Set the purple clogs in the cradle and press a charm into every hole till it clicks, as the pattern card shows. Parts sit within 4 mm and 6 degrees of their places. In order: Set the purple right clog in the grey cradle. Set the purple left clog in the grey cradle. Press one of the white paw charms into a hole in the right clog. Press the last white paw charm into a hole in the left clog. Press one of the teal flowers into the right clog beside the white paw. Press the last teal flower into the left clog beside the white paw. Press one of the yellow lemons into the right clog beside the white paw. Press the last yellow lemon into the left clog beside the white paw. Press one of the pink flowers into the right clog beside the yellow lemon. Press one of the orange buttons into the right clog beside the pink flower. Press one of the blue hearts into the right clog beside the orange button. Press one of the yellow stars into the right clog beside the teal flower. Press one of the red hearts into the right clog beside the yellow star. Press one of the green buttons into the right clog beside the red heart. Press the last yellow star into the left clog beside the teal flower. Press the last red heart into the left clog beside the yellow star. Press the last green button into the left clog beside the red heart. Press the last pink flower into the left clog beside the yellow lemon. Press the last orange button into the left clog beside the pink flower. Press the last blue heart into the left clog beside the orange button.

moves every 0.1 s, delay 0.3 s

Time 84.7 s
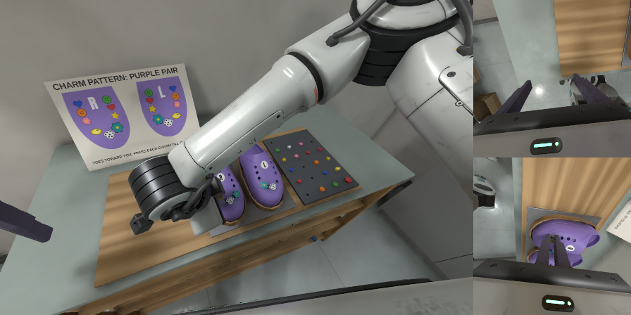C549 R487607306516590540460469586011e539513306 L401581271500600500594500533110e362535211 E493549

R499496498
R499494497
R499495498
hold
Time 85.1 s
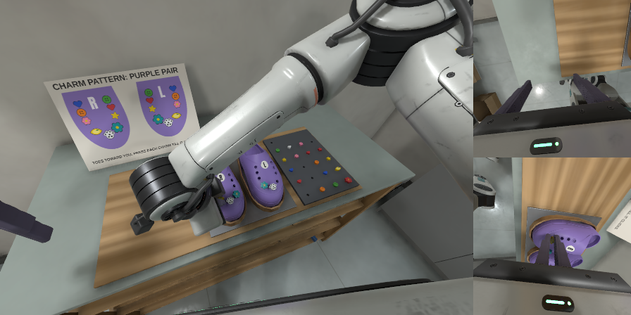C549 R487607305516591539460469586011e539513305 L401581271500600500594500533110e362535210 E493549

hold
hold
hold
hold
R501504503
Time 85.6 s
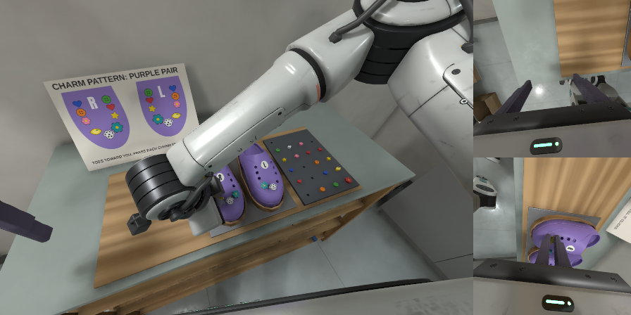C549 R487606305516591539460470586011e539512305 L401581271500600500594500533110e362535211 E493549

R502508505
R502507504
R501504503500500500510
R501504503500500500508
hold
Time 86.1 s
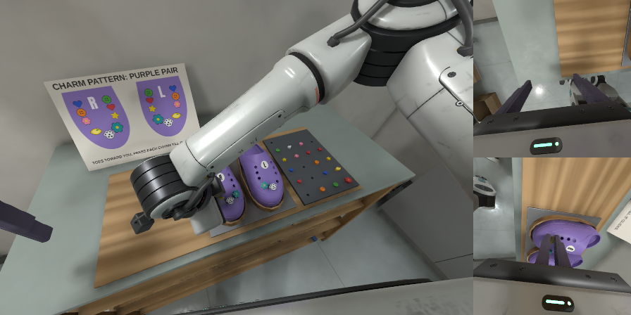C549 R487607306516591540460469586011e540513305 L401581271500600500594500533110e362535211 E493549

hold
hold
hold
hold
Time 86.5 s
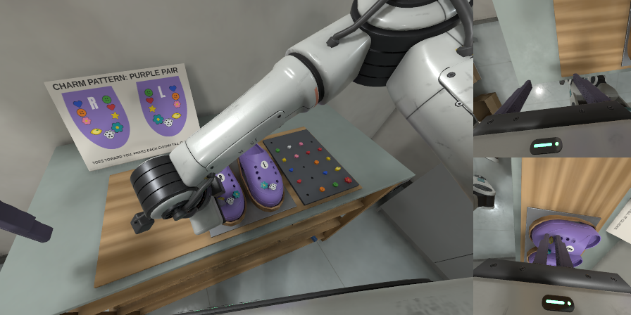C549 R487607306515590540460469586019e540513305 L401581271500600500594500533110e362535211 E493549

hold
R501496497
R502488494498501500505
R510480496497501501500
R522477499496500501500
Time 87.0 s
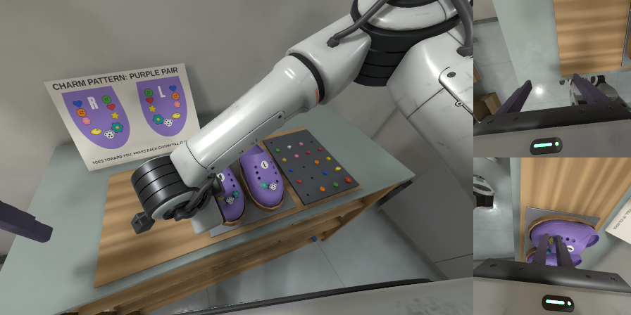C549 R487607306515590540460468586019e540513305 L401581271500600500594500533110e362535211 E493549

R535482506495500502500
R544489512495501502500e559492501
R548496516495501501500e560496497
R548499517495501501500
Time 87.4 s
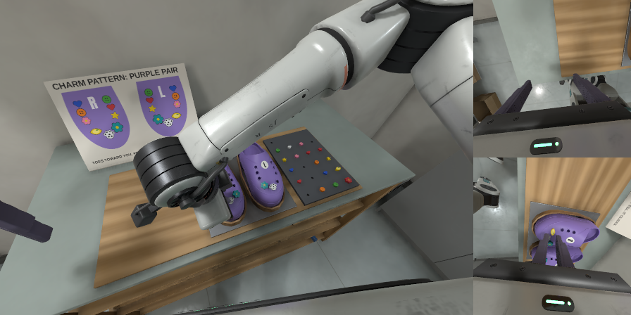C549 R494598305514592536460472587024e554508306 L401581271500600500594500533110e362535211 E493549

R547502517495501502500
R547504518495501502500
R547506519495501501500
R547506519495501501500
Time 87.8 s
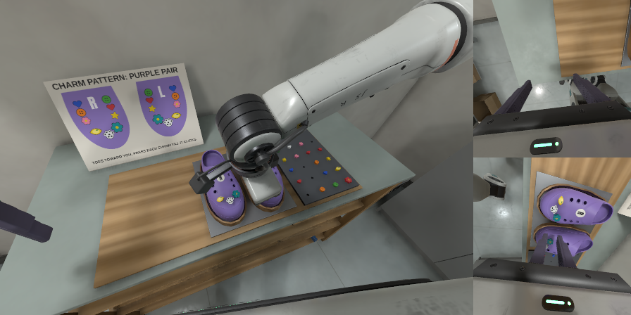C549 R515596312511595529462477590024e582508302 L401581271500600500594500533110e362535211 E493549

R546507519495501502500e545512475
R546508520495501502500
R546509520495501501500
R546510520495501501500
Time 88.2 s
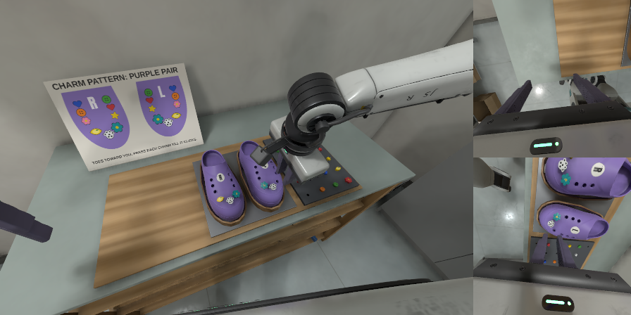C549 R534599319508597522464482592024e600513295 L401581271500600500594500533110e362535211 E493549

R545511520495501501500
R545512520495501501500
R545513520495500502500e513509486
R544514520496500502500e509508490
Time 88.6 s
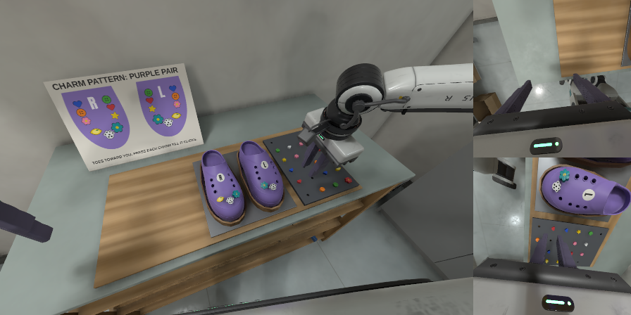C549 R557603329505599513466490593024e618521282 L401581271500600500594500533110e362535211 E493549

R542516520496501501500e505508495
R539518517496501501500e501507500
R530519513497501501500
R519518509498500500500
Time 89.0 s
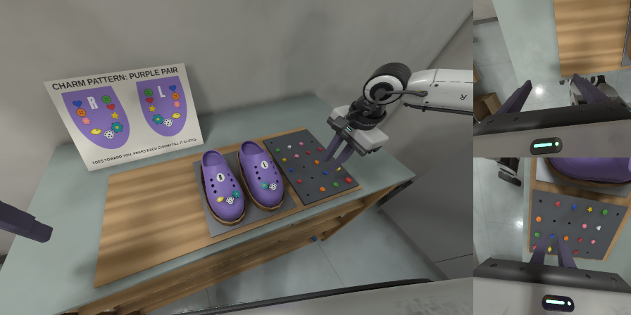C549 R574608337502600506467495594024e622524278 L401581271500600500594500533110e362535211 E493549

R509511504
R502505501500500500500
hold
hold
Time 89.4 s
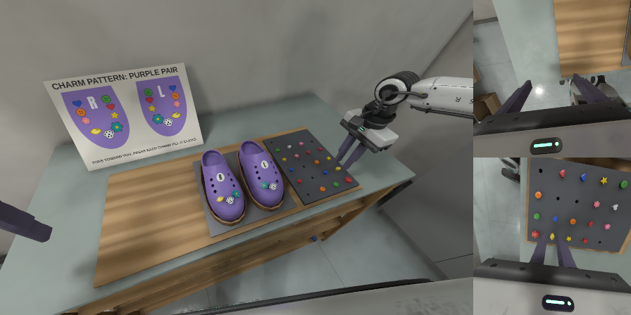C549 R588617343500600500467500595024e621528279 L401581271500600500594500533110e362535211 E493549

R499500500
hold
hold
R500505501
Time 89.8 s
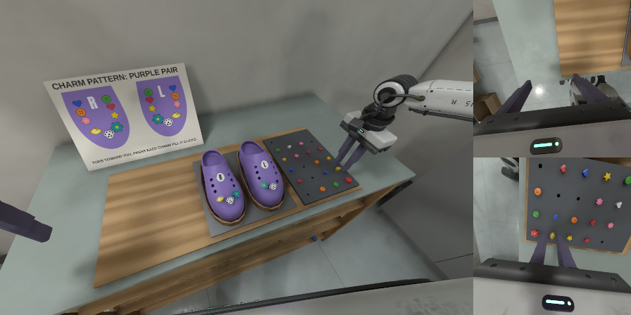C549 R589618343500600500468500595024e621528279 L401581271500600500594500533110e362535211 E493549

R500511501
R501512500
R501510500
hold
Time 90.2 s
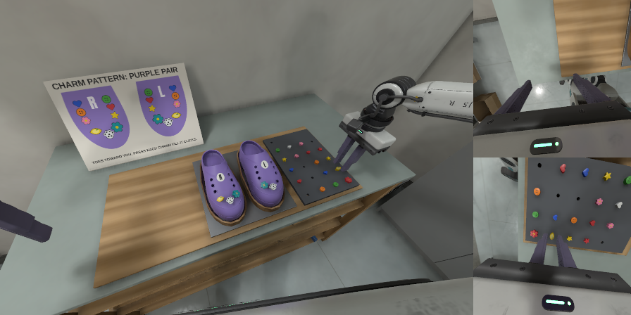C549 R588620343500600500468500595024e621529280 L401581271500600500594500533110e362535211 E493549

R500502500
R500500501500500500476
hold
hold
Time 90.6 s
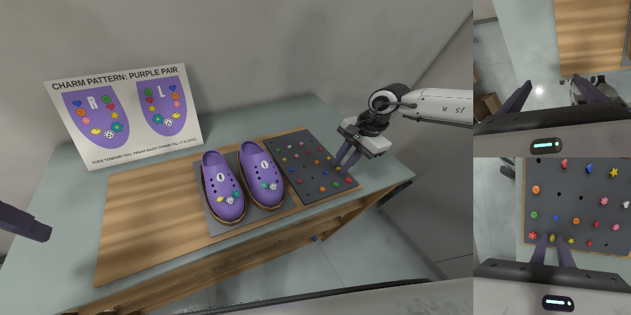C549 R589623343500600500468500595024e621529280 L401581271500600500594500533110e362535211 E493549

hold
hold
hold
hold
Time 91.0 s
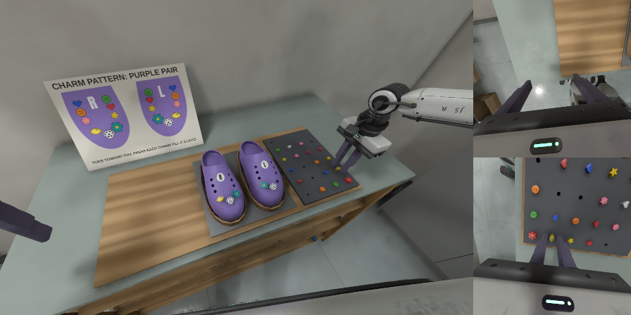C549 R589623343500600500468500595012e621529280 L401581271500600500594500533110e362535211 E493549

hold
R499493500
R497485498501500501509
R485479493502501504500
R471477486503501507500
R461477481504501508500
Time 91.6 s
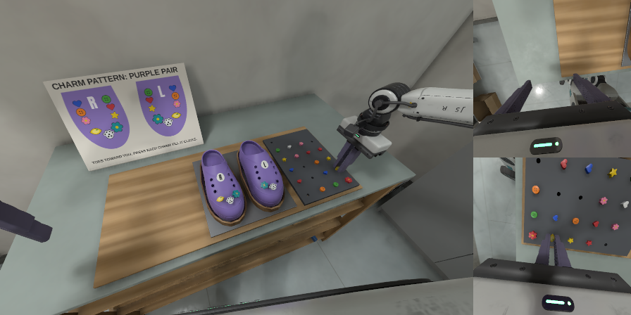C549 R588622343500600500467500595010e621529280 L401581271500600500594500533110e362535211 E493549

R456478479505501509500e509495485
R453480478504501510500
R452481477504500510500
R452483477504500510500
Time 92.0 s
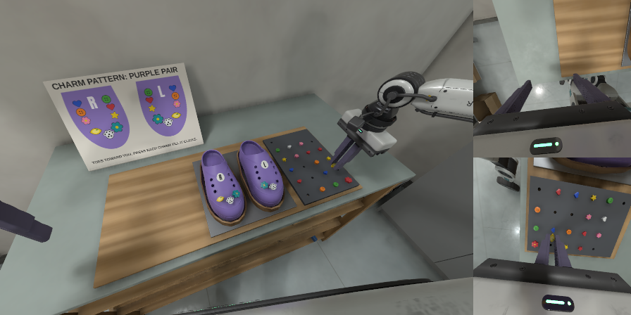C549 R577612338492599506469492595011e625528274 L401581271500600500594500533110e362535211 E493549

R452484477504501510500
R452486478504501510500
R453489480504501509500e496495506
R461494484504500508500e495495507
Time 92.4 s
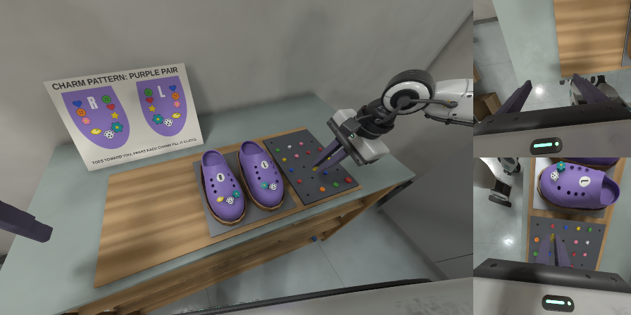C549 R554602327476596514473479594011e627527270 L401581271500600500594500533110e362535211 E493549

R471498489503500506500
R484502494501500504500
R494503499
hold
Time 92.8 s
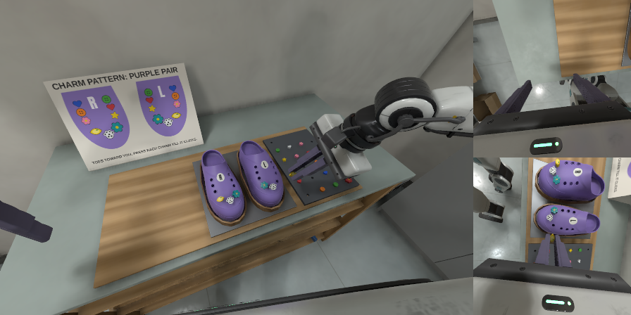C549 R537598320466592520476471593011e626525272 L401581271500600500594500533110e362535211 E493549

hold
hold
hold
hold
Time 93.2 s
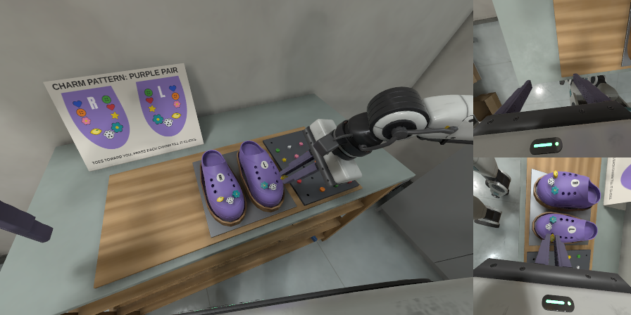C549 R532599318463590521477469592011e625526274 L401581271500600500594500533110e362535211 E493549

R498506502500500500490
R496511504
R495513504
R496512503
R496511502
R496509502
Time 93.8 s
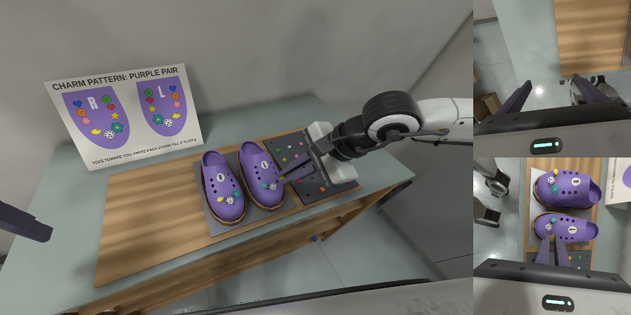C549 R531602320463591521477469592011e623526276 L401581271500600500594500533110e362535211 E493549

R498506501
R499503501
R499503501
hold
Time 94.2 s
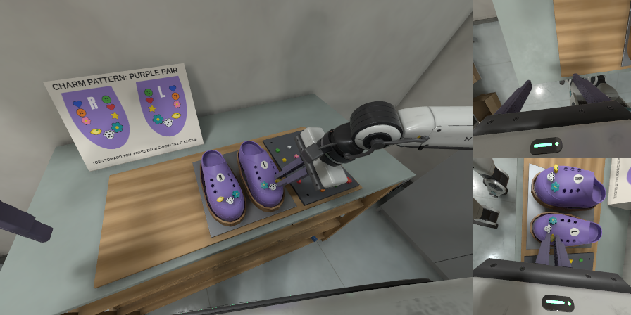C549 R529606320463590521477469592010e622527278 L401581271500600500594500533110e362535211 E493549

R499504501
R497507502
R496511503
R496511503
R497509502
R500503501
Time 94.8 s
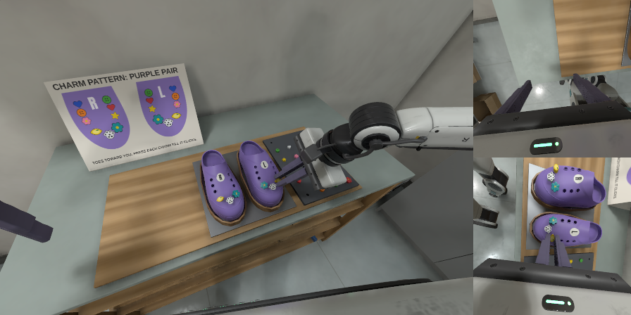C549 R529607321463590521477469592011e621528279 L401581271500600500594500533110e362535211 E493549

R502497499
R502495499
R502495499
hold
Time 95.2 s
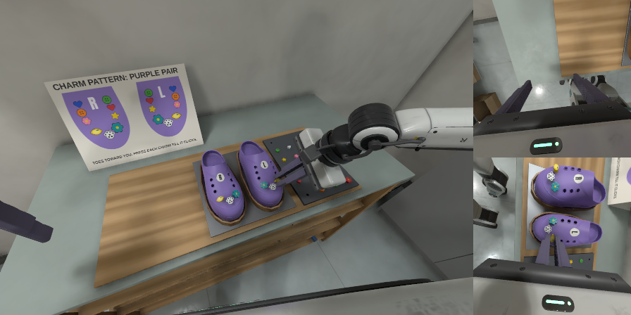C549 R529607321463590521477469592011e622528279 L401581271500600500594500533110e362535211 E493549

hold
hold
hold
hold
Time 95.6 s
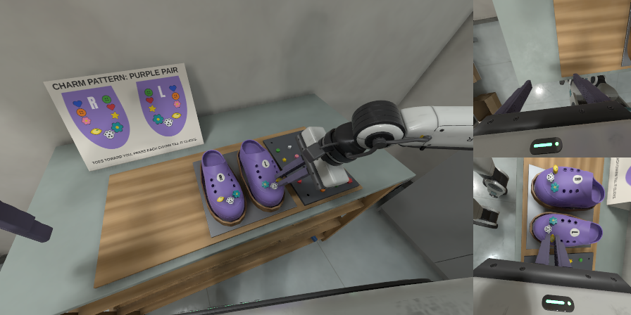C549 R530606320463590521478469592011e623527277 L401581271500600500594500533110e362535211 E493549

R499503501
R498506501
R499506501
R499502501500500500510
R499502501500500500508
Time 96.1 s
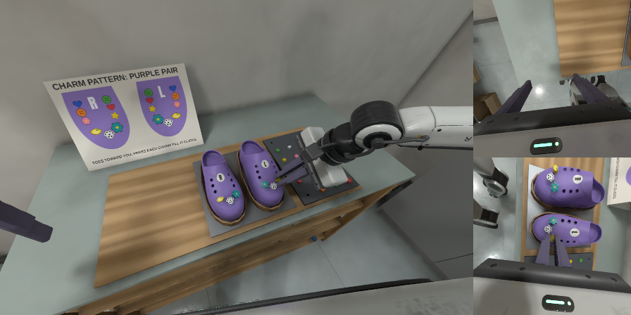C549 R529607320463591521477470593011e622528278 L401581271500600500594500533110e362535211 E493549

hold
hold
hold
hold
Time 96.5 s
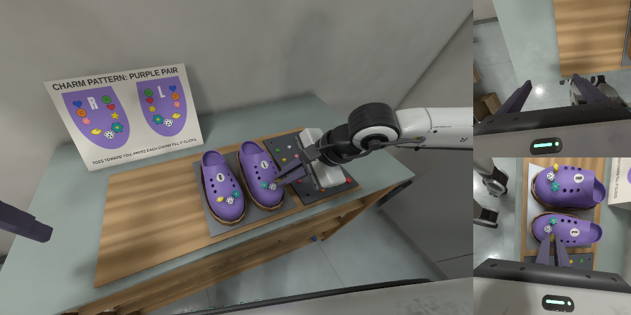C549 R529607321463591521477469592016e622528279 L401581271500600500594500533110e362535211 E493549

R500502499
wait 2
R503495498498501499500
R507489498497503499506e501491496
R512488506495508499500e500491497
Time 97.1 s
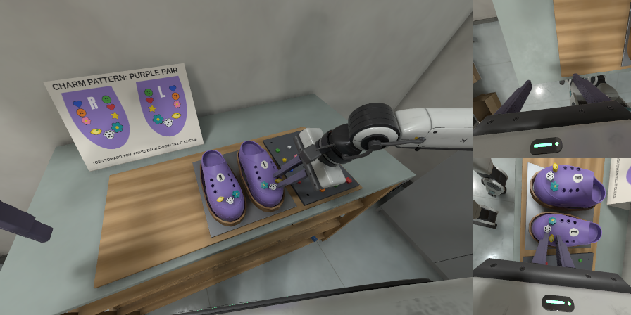C549 R529607321463590522478469592019e622528279 L401581271500600500594500533110e362535211 E493549

R516491515493512498500
R517496521492514497500
R516500523491515496500
R515504524492516496500
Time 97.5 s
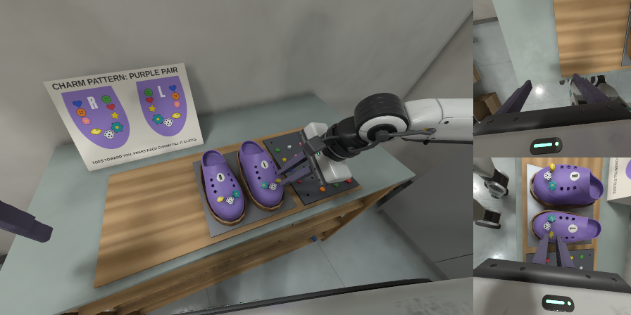C549 R532603322465592520483473595019e622525277 L401581271500600500594500533110e362535211 E493549

R515506524493516496500
R515507524493516495500
R514507525493516495500
R514508524494516495500
